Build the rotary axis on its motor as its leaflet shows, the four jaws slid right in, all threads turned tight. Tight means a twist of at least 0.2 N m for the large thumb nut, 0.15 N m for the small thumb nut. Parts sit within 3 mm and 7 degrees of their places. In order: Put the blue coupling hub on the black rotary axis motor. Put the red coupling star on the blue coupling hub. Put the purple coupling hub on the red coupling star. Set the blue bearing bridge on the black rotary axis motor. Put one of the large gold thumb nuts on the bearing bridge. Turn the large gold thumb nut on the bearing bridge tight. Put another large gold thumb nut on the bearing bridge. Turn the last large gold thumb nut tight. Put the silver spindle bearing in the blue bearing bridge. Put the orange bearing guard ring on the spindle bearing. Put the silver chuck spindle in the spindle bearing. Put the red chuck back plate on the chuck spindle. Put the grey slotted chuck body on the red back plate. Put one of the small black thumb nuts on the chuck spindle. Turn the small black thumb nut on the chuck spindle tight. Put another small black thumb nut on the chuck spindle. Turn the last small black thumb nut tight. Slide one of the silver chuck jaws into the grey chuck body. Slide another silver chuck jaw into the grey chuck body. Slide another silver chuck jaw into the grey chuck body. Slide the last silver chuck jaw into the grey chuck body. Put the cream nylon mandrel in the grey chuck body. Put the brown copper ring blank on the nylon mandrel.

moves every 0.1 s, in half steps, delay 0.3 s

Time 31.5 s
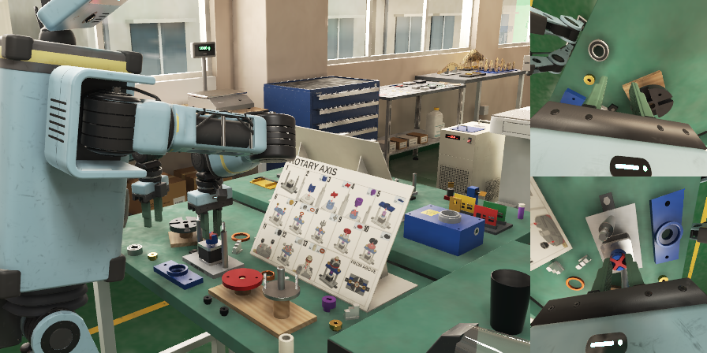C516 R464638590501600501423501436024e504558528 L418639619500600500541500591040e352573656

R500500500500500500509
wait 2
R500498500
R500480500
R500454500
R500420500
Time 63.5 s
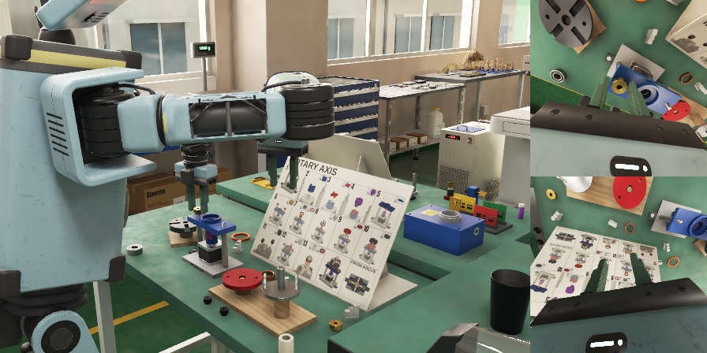C516 R511595565502600500409502542040e518537488 L453623602500600501592500461034e394559649

L500502500500392500500
L500500500500392500500
L500500500500390500500e497516497
L500500500500390500500
L500500500500392500500
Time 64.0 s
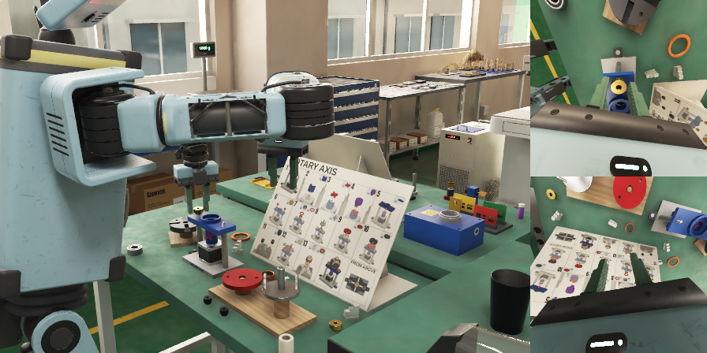C516 R511596565502600500409502542040e518537488 L453624602500600501587500549034e393562649

L500500500500392500500
L500500500500392500500
L500500500500390500500e498518493
L502500501500390500500
L502502501500392500500
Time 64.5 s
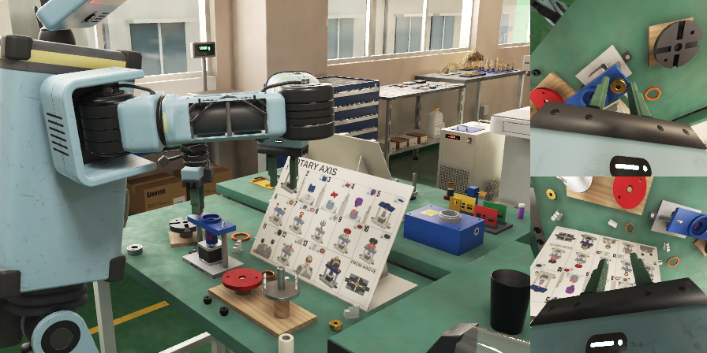C516 R511596565502600500409502542040e518537488 L453623602500600501495499600034e391569647

L500502500500392500500
L500500500502390501500
L500500500502390501500e496522491
L500500500501392498500
L500500500501392498500
